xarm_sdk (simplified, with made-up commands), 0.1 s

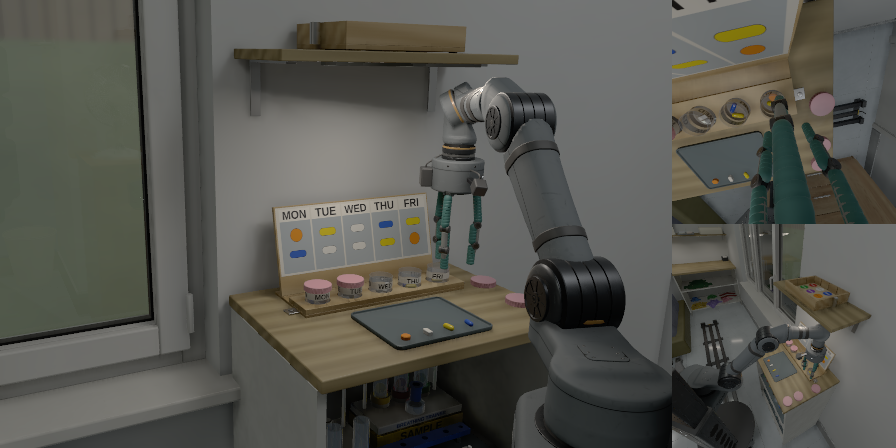R 293 -535 867, 0 0 -100, -25 -97 0, 60. Base. Camera 183 742 1253, 26 -93 -25, -96 -27 2
arm.set_servo_cartesian([292.6, -535.0, 866.8, -179.8, -0.1, -14.6])
arm.set_gripper_position(401)
base.move(0.0, 0.0, 0.0)

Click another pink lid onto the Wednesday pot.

arm.set_servo_cartesian([255.8, -564.1, 855.8, -179.8, -0.1, -15.1])
base.move(0.1, 0.1, 0.0)
